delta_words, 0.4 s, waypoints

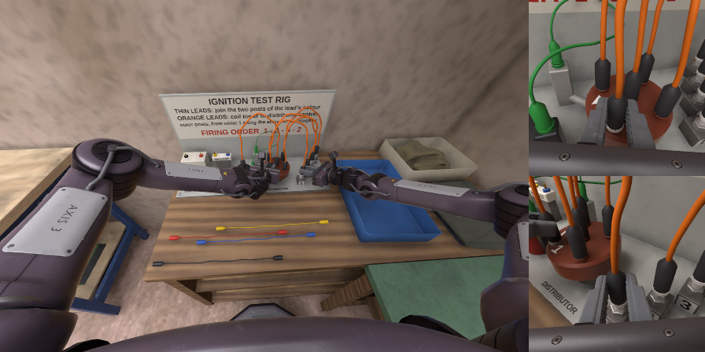R 173 546 538, -64 41 64, 70 -2 71, 19. L 25 529 543, 25 41 88, 96 0 -27, 19. Base. Head -3 48. Camera 648, 0 74 68, 100 0 0

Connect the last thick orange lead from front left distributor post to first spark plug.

R left 2 down 12 tipnear 3 tipright 1 close 19 L down 10 away 4 tipnear 3 cw 1 tipleft 1 close 19 B500500500
